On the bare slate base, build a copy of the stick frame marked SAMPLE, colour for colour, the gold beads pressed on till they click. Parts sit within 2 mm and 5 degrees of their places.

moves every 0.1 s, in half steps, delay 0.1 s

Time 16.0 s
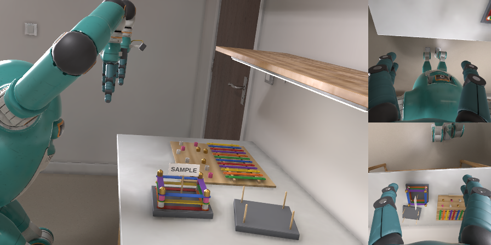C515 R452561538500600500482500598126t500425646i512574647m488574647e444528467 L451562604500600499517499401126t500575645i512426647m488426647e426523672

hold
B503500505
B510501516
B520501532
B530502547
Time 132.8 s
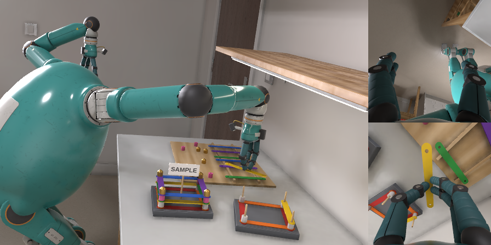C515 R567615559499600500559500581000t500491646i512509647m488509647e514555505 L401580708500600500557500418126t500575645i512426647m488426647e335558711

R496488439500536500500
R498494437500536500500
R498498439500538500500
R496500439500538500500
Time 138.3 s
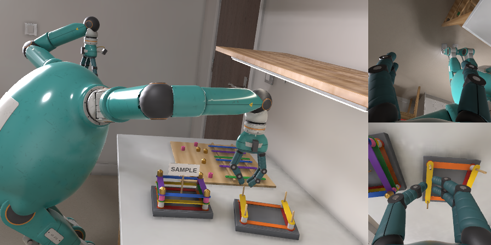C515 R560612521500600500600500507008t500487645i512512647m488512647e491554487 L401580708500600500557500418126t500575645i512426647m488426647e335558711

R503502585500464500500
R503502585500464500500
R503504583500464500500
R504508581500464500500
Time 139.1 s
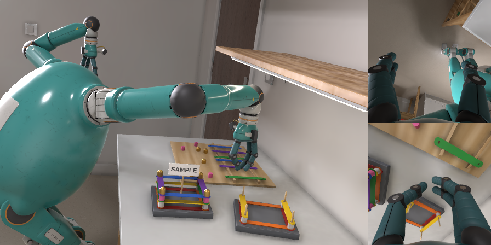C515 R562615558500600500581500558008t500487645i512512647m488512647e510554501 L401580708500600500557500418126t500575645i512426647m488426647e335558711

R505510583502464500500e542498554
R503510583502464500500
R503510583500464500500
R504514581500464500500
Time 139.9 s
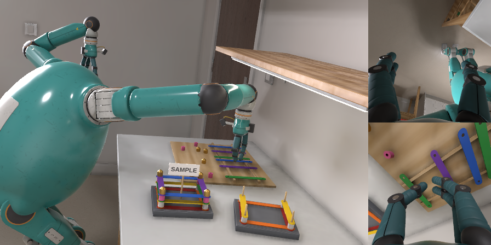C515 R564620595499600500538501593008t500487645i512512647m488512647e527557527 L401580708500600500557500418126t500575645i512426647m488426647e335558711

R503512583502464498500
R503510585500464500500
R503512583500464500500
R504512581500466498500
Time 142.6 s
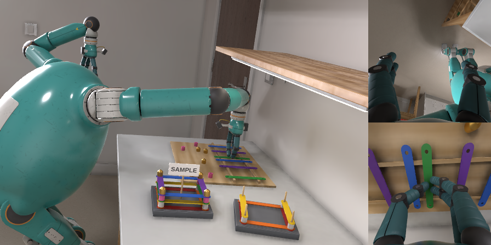C515 R565629630500600500488500599001t500491646i512508647m488508647e534564561 L401580708500600500557500418126t500575645i512426647m488426647e335558711

Rt500511494i500492496m500492496
Rt500515491i500489494m500489494
R500502498t500515492m500489495
R500490498e498486498
R501472496
R503456480500502498500
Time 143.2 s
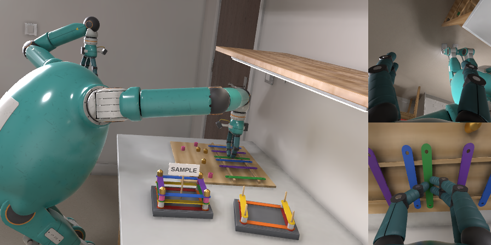C515 R565629629499600500488500599000t500491645i512508647m488508646e534563561 L401580708500600500557500418126t500575645i512426647m488426647e335558711

R504454456
R505468426500502500500
R506486404500504502500
R506494394500506500500
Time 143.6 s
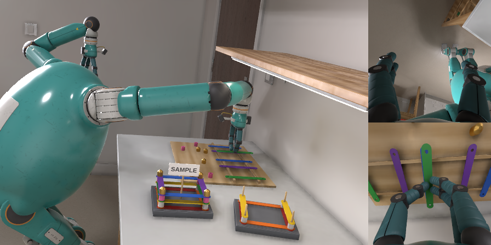C515 R566620620500600500489500599000t500491645i512508647m488508647e533559552 L401580708500600500557500418126t500575645i512426647m488426647e335558711

R506494390500506500500
R508492392500504502500e475486414
R508494394500504502500
R508492392500506500500
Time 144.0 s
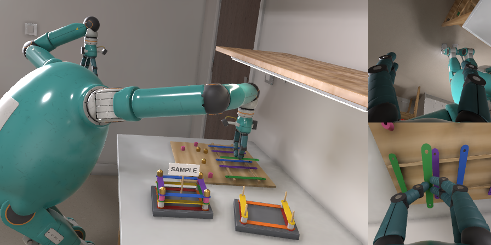C515 R567619596500600500493500600000t500491645i512508647m488508647e529557531 L401580708500600500557500418126t500575645i512426647m488426647e335558711

R506492392500506500500
R506490394
R508488394500504502500
R508486394500506500500
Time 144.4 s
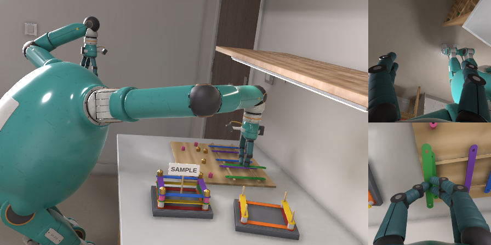C515 R569617572500600501497499600000t500491645i512508647m488508647e520556513 L401580708500600500557500418126t500575645i512426647m488426647e335558711

R508486392498506500500
R508486392498504500500
R508486394500504500500
R508490394500506500500
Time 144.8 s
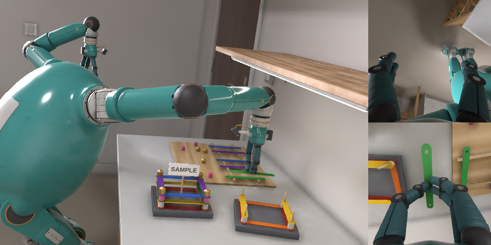C515 R570614548500600501501499600000t500491645i512508647m488508647e510555501 L401580708500600500557500418126t500575645i512426647m488426647e335558711

R508494392498506500500
R508500392498506500500
R508502394500506500500
R507502396
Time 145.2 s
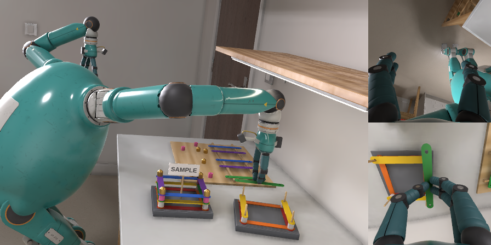C515 R572612524500600501505499600000t500491645i512508647m488508647e502554494 L401580708500600500557500418126t500575645i512426647m488426647e335558711

R508502404500504500500e484506486
R506502420
R505500442498502500500
R503500464
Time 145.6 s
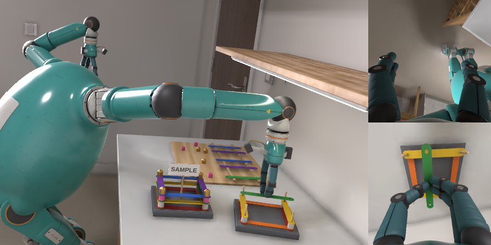C515 R573613504500600502508498600000t500491645i512508647m488508647e498554491 L401580708500600500557500418126t500575645i512426647m488426647e335558711

R502500484
hold
hold
hold
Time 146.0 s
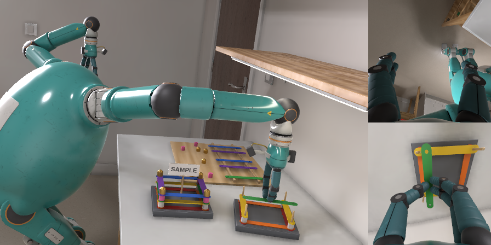C515 R574613498500600501509499600000t500491645i512508647m488508647e498554491 L401580708500600500557500418126t500575645i512426647m488426647e335558711

hold
hold
R500500500
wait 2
R500502488
R499504478500502500500
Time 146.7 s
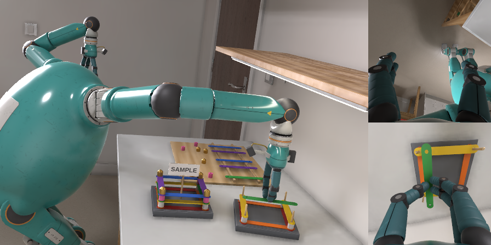C515 R574613498500600500509500600000t500491645i512508647m488508647e498554491 L401580708500600500557500418126t500575645i512426647m488426647e335558711

R497506477
R496506481
R500508488
R501510496
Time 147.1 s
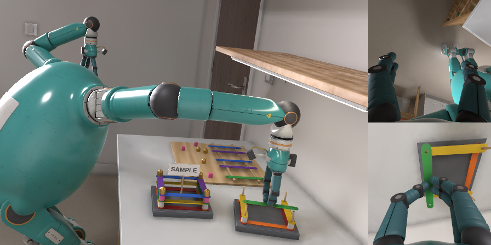C515 R573614493500600500510500600000t500491645i512508647m488508647e497554491 L401580708500600500557500418126t500575645i512426647m488426647e335558711

R500512500
R500514500
R500524500
R500532500
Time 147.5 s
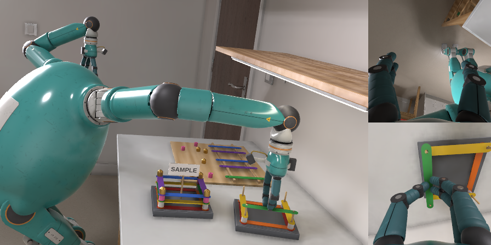C515 R573617493500600500510500600000t500491645i512508647m488508647e497554491 L401580708500600500557500418126t500575645i512426647m488426647e335558711

R500530500
R500524500
R500514500
hold
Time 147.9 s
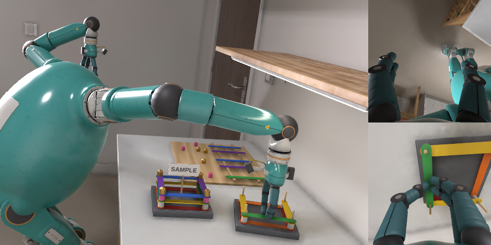C515 R573623493500600500510500600000t500491645i512508647m488508647e498555491 L401580708500600500557500418126t500575645i512426647m488426647e335558711

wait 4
Rt500514493i500490495m500490495
Rt500507497i500495498m500496498
Rt500499499i500502499m500502499
Rt500496500i500504500m500504500
Ri500504500
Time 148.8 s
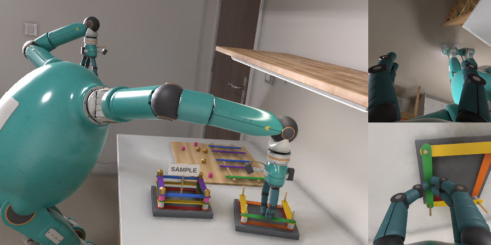C515 R573623493500600500510500600001t500491645i512508646m488509646e498555491 L401580708500600500557500418126t500575645i512426647m488426647e335558711

hold
hold
hold
R500492500
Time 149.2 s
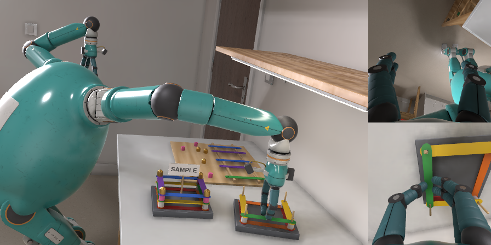C515 R573623493500600500510500600008t500487645i512512646m488512646e498555491 L401580708500600500557500418126t500575645i512426647m488426647e335558711

R500478500
R500460502
R501442506
R500448528500498500500
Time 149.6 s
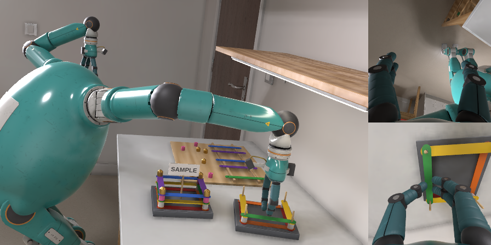C515 R573619493500600500510500600008t500487645i512512646m488512646e497554491 L401580708500600500557500418126t500575645i512426647m488426647e335558711

R498476566500494500500
R496498594500494500500
R497502604500494500500
R496502606500492502500
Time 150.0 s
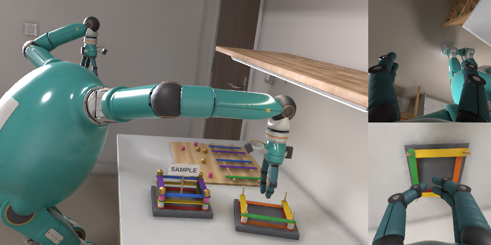C515 R573612506501600500507499600008t500487645i512512646m488512646e498554491 L401580708500600500557500418126t500575645i512426647m488426647e335558711

R497502604500492502500
R497502604500492500500
R496504606502492500500
R497510604502494500500
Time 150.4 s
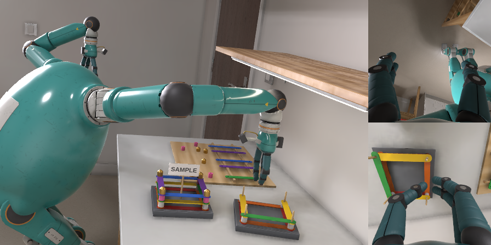C515 R572612530500600500501500600008t500487645i512512646m488512646e504554496 L401580708500600500557500418126t500575645i512426647m488426647e335558711

R497518602500494500500
R497526602500492500500
R497534598502492500500
R498534595502494500500e540504551
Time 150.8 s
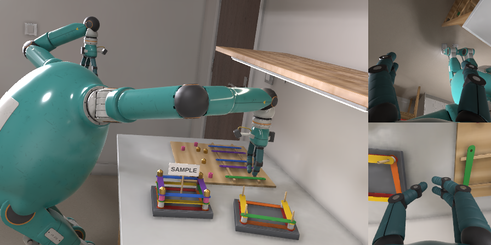C515 R572616553500600500495500600008t500487645i512512646m488512646e513556504 L401580708500600500557500418126t500575645i512426647m488426647e335558711

R496530592500494500500
R498522582500494500500
R498520562500496500500
R499512542502496500500
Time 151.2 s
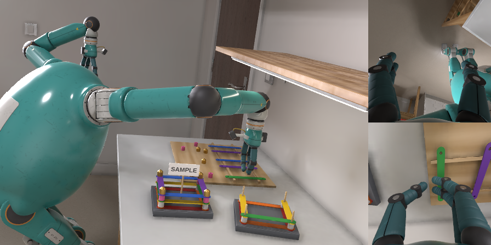C515 R571623573500600500491500600008t500487645i512512646m488512646e522557516 L401580708500600500557500418126t500575645i512426647m488426647e335558711

R499506522
R501502510
hold
hold
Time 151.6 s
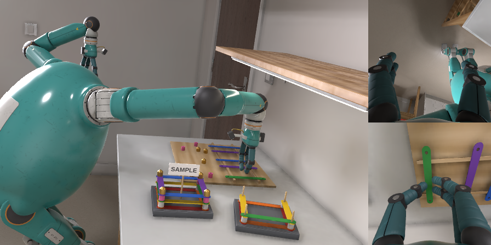C515 R571624579500600500489500599008t500487645i512512646m488512646e524558520 L401580708500600500557500418126t500575645i512426647m488426647e335558711

hold
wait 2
R500514498
R502526496
R502528496
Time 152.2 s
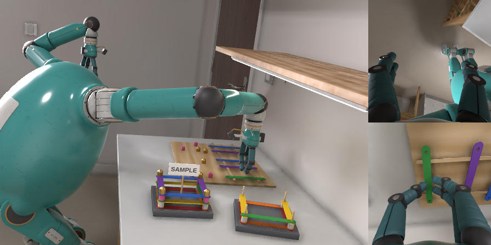C515 R571626579500600500489500599008t500487645i512512646m488512646e524558520 L401580708500600500557500418126t500575645i512426647m488426647e335558711

R502520498
R500510500
hold
hold
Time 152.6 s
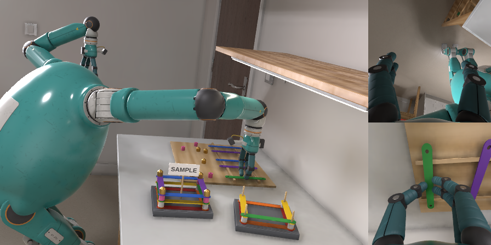C515 R571630578500600500489500599008t500487645i512512646m488512646e525560520 L401580708500600500557500418126t500575645i512426647m488426647e335558711

Rt500505500i500495500
hold
Rt500505500i500498500
Rt500506500i500501500
Rt500503499i500497499m500498500
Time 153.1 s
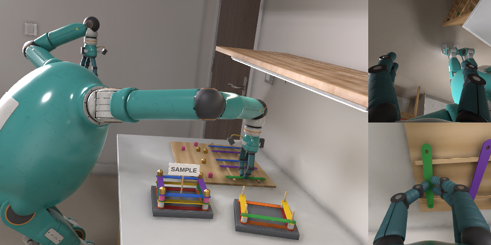C515 R571630579500600500489500599002t500491645i512510647m488512646e525559520 L401580708500600500557500418126t500575645i512426647m488426647e335558711

Rt500508496i500492497m500493498
Rt500512493i500487495m500489496
Rt500513493i500487495
R500498498
R500484498
R501468492
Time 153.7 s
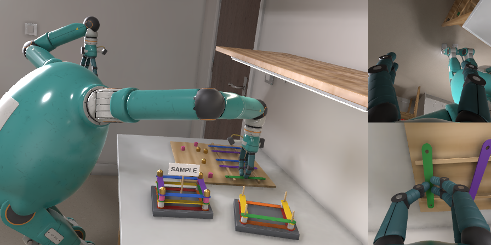C515 R571630578500600500489500599001t500492645i512509647m488510646e525559520 L401580708500600500557500418126t500575645i512426647m488426647e335558711

R503454480
R505454458498504500500
R507466430498508500500
R509478410500512500500
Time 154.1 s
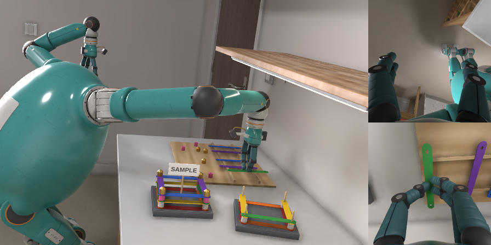C515 R572621574500600500490500599000t500492645i512509647m488510646e522557517 L401580708500600500557500418126t500575645i512426647m488426647e335558711

R510484405500512500500
R510480405500512500500
R510476407500512500500
R510478408500512500500
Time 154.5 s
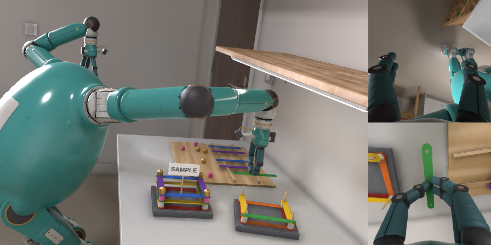C515 R574616553500600500499500600000t500492645i512509647m488510646e515556506 L401580708500600500557500418126t500575645i512426647m488426647e335558711

R509486414498510500500
R507492426498508500500
R505498444500508500500
R505500462
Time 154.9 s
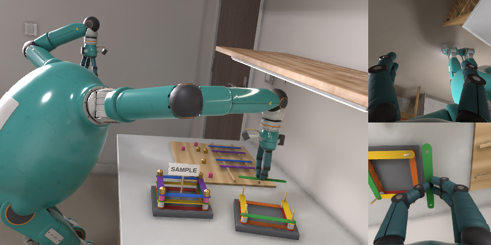C515 R576613534500600500507500600000t500492645i512509647m488510646e509555500 L401580708500600500557500418126t500575645i512426647m488426647e335558711

R503500480
R501500492
hold
hold
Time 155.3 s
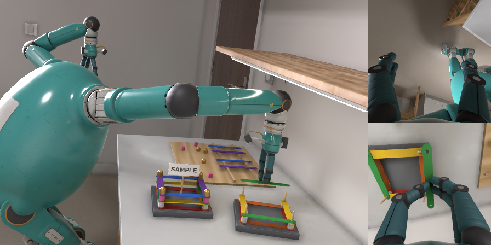C515 R576613529500600501509499600000t500492645i512509647m488510646e507554498 L401580708500600500557500418126t500575645i512426647m488426647e335558711

hold
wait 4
R499502490500502502500
R499504480
R499506478500502502500
